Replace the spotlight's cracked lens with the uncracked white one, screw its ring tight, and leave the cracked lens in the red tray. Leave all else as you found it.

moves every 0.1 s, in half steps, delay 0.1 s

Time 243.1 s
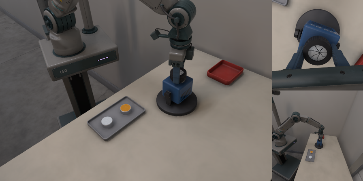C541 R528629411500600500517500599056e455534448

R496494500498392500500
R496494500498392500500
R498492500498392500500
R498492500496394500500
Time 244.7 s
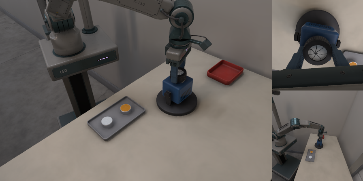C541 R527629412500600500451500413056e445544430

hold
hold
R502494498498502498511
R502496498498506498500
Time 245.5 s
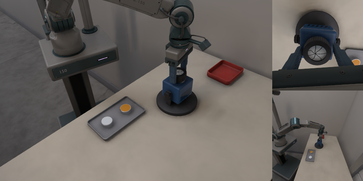C541 R528628411500600500437500422067e445543431

R500502500502606500500
R500500500502608500500
R500500500500608500500
R500498500500608498500
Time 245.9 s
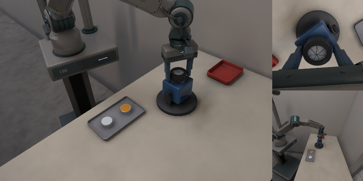C541 R528628411500600500401500487067e448539436

R500500500500606498500
R498500500502606500500
R500500502502608500500
R500500500500608500500
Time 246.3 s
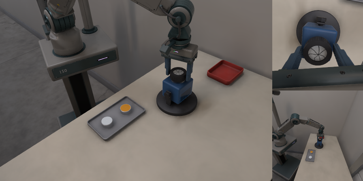C541 R528628412500600500422500562067e451536442

R500500500500606500500
R500500500502606500500
R500500500502608500500
R498498500500608500500
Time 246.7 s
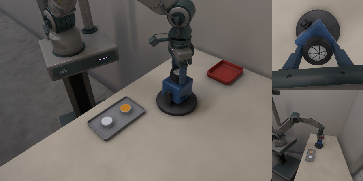C541 R528628412500600500501500600067e456534449

R498498502500608500500
R500500502500608498500
R500502500500606498500
R500500500502606500500
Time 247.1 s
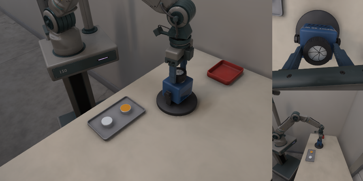C541 R528628412500600499573500568067e459533455

R500500500502608500500
R500500500502608500500
R498500500500608500500
R498500498500608500500
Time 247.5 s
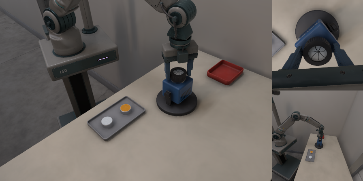C541 R528628412500600500600500504067e462533458

R500500500500606500500
R500500500500606500500
R500500500500608498500
R500500500502608498500
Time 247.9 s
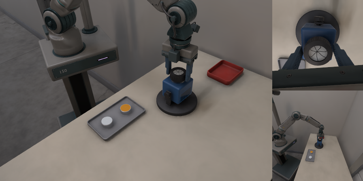C541 R528628412500600500572500431067e465534464

R500500500502606500500
R500500500500606500500e512506519
R500500502500608500500
R498500500502604500500
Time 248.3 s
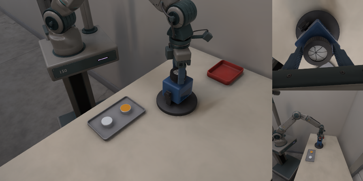C541 R528628412500600500490500400067e469535469

R500500500500584500500
R500500500500562500500
R498500500500534500500
hold
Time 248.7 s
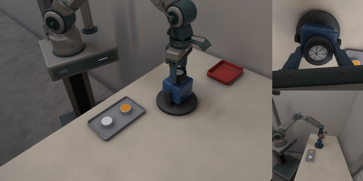C541 R528628412500600500438500422067e472536472

hold
R500500500500498500482
hold
R500498500500500500500
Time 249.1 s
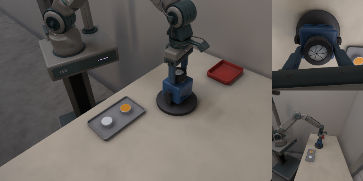C541 R528628412500600500437500422057e472536472

hold
R500498500500496500500
R500498500500478500500
R500498500500454500500
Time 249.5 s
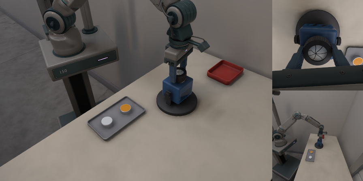C541 R528628412500600500442500418057e471536471

R500498500500426500500
R500498500500404500500
R500498500498394500500
R500498502498392500500
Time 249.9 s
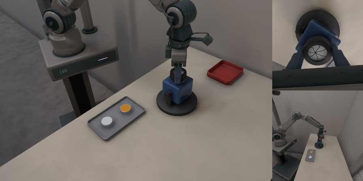C541 R527628411500600500504500400057e468535467

R500498502498392500500
R500498502498392500500
R500498502498392500500
R500498502498392500500
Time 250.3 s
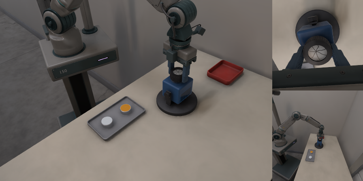C541 R527628411500600500568500427057e465534463

R500498502500392498500
R500496504500392498500
R500496504500392500500
R499496504500392500500
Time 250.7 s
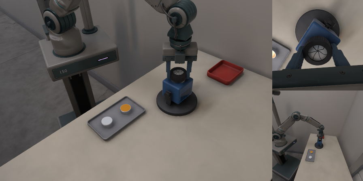C541 R528628411500600500600500509057e461534457

R499496504500392500500
R499496504498394500500
R498496502498394500500
R498494502500392500500
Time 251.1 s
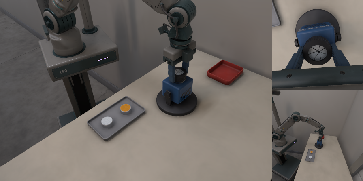C541 R528628411500600500563500578057e458534452

R496494502500392502500
R496494502498392502500
R496494502498392500500
R496494500498392500500
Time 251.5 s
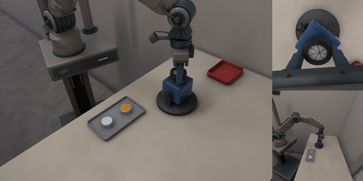C541 R528628412500600500487500599057e454535447

R496494500498392500500
R498494500498392500500
R498492500498394500500
R498492498498394500500
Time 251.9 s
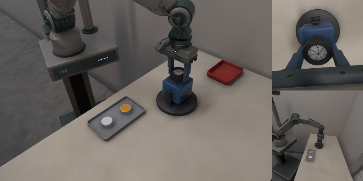C541 R528628412500600501425500567057e452536443

R498492498498392500500
R498492498498392500500
R500492498498392500500e482514472
R500492498498392500500
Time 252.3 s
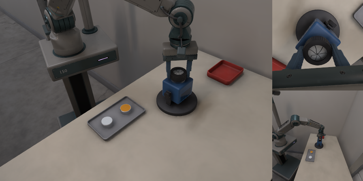C541 R528628412500600500400500492057e449539438

R500492498498394500500
R500492498498398500500
R500492498500414500500
R500492498500438500500
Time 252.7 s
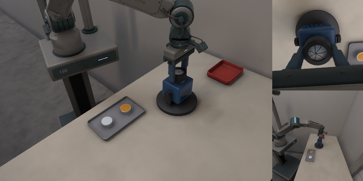C541 R528628412500600500439500421057e445543431

R500492498500468498500
R500492498500490498500
hold
hold
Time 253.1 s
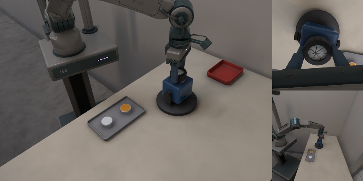C541 R528628412500600500452500412057e445544430

R500494498500500500510
R500496498500504500500
R500500500500524500500
R500504502500548500500
R500502502500576500500
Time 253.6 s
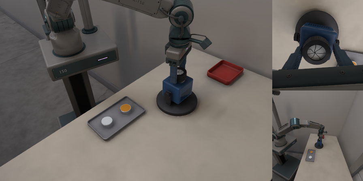C541 R528628411500600500442500419067e445543431

R498500502500596500500
R500500500500604498500
R500500500500608498500
R498500502502608500500
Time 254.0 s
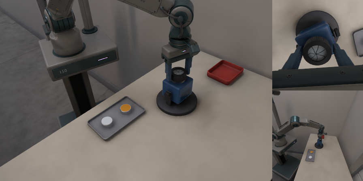C541 R528628411500600499403500477067e448539437

R500500502502608500500
R500500500502608500500
R500498500500606498500
R500498500500606498500
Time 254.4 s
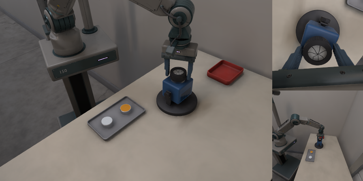C541 R528628412500600500416500555067e451536443

R498500500502608500500
R500500500502608500500
R500500500500608500500
R500500500500606500500
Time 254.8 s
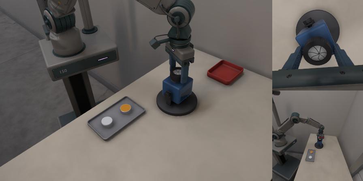C541 R528628412500600500481500598067e455534448

R500500500502606500500
R500500500502608500500
R500500500500608500500
R500500502500606500500
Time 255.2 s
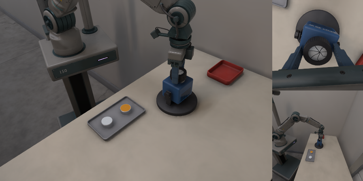C541 R528628412500600500558500581067e458533453

R498500500500606500500
R498500500500608498500
R500500500502608498500e510498517
R500500500502608500500
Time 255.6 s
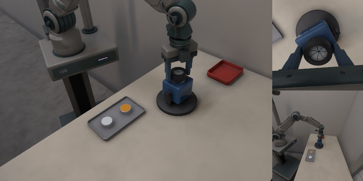C541 R528628412500600500599500514067e461533458

R500500498502608500500
R500500502500606500500
R498500502500606500500
R500500500500608500500
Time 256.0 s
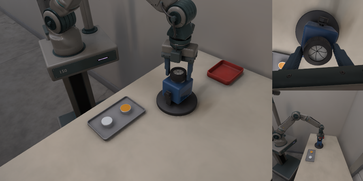C541 R528628412500600500579500439067e465533463

R500500500500608500500
R500500500502608500500
R498500500502608500500
R498500498500606500500
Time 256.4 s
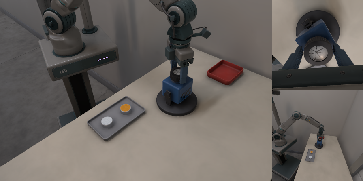C541 R528628412500600500520500402067e468534467

R500500500500602500500
R500500502500586500500
R500500500500562500500
R500500500500532500500
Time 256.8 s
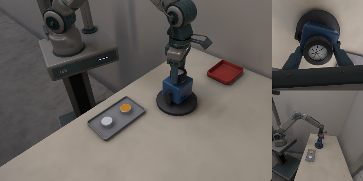C541 R528628412500600500449500414067e471536471

R500500500500510500500
hold
R498500500500500500482
hold
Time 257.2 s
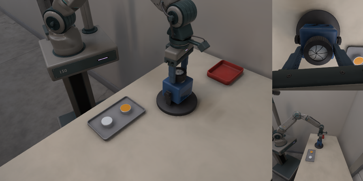C541 R528628412500600500437500423067e472536472

hold
hold
R500500500500496500500
R500500500500476500500
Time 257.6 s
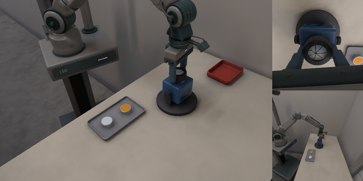C541 R527628412500600500437500422056e472536472

R500500500500452500490
R500498500500426500500
R502498500498404500500
R502498500498394500500
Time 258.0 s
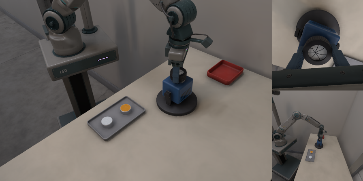C541 R527628411500600500484500401056e469535469

R502498502498392500500
R502498502498392498500
R502498502500392498500
R500498502498392500500
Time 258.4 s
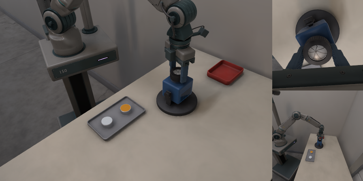C541 R527628411500600500561500420056e466534464

R500498502498392500500
R500498504500392498500
R500496504500394500500
R500496504500394500500
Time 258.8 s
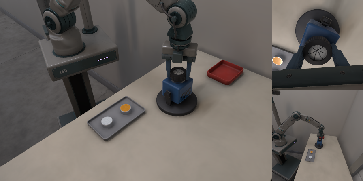C541 R528628411500600500599500488056e462533459

R499496504500392500500
R499496504500392500500
R499496504500392500500
R499494504500392500500
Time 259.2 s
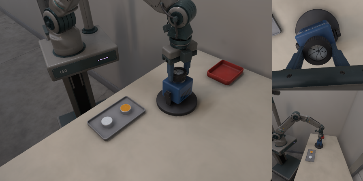C541 R528628411500600500577500564056e458533454

R496494502500392502500
R496494502498392502500
R496494502498392500500
R496492502498392500500
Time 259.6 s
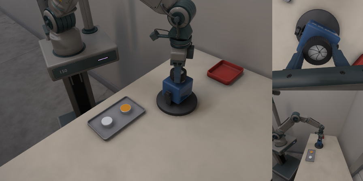C541 R528628411500600500507500600056e455534449

R496492500498392500500
R496492500498394500500
R496492500498394500500
R498492500498392500500e482510472
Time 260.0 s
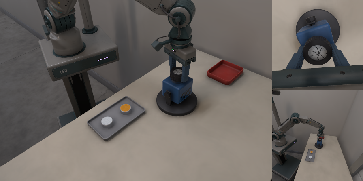C541 R528628412500600501433500574056e452536443

R498492498498392500500e482512472
R498490498498392500500e483512474
R498490498498392500500
R498490498498394500500
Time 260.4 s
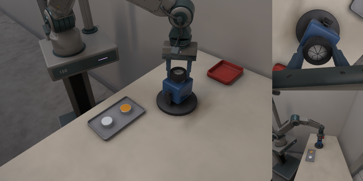C541 R528628412500600501400500502056e448539437

R500490498498394500500
R500490498498392500500
R500490498498396498500
R500490498498416498500
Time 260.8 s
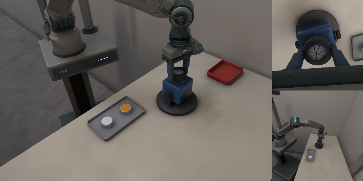C541 R528627412500600500428500430056e445542432

R500500498498438500500
R500504500500466502500
R500502500
hold
